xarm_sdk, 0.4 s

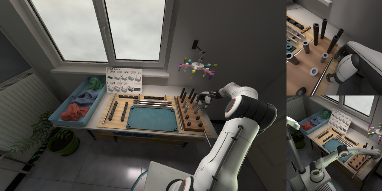R 749 -156 90, -20 13 -97, 94 30 -15, 51, tips 21 17 177, 22 116 178, 9 62 105, -14 57 93, -30 55 85. Base. Camera 22 180 770, 70 22 -68, 29 -96 0
arm.set_servo_cartesian([748.9, -156.2, 90.0, -171.0, -10.7, 105.8])
arm.set_gripper_position(316)
arm.move_thumb(21.5, 16.9, 176.7)
arm.move_index(21.5, 116.0, 178.3)
arm.move_middle(8.6, 61.7, 105.5)
arm.move_ring(-14.3, 57.4, 93.5)
arm.move_little(-30.1, 55.5, 84.8)
base.move(0.0, 0.0, 0.0)

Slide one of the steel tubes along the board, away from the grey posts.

arm.set_servo_cartesian([781.2, -140.5, 78.2, -165.5, -14.8, 98.9])
arm.set_gripper_position(313)
arm.move_thumb(21.5, 16.8, 176.7)
arm.move_middle(8.7, 61.8, 105.4)
arm.move_ring(-14.4, 57.4, 93.5)
arm.move_little(-30.1, 55.4, 84.0)
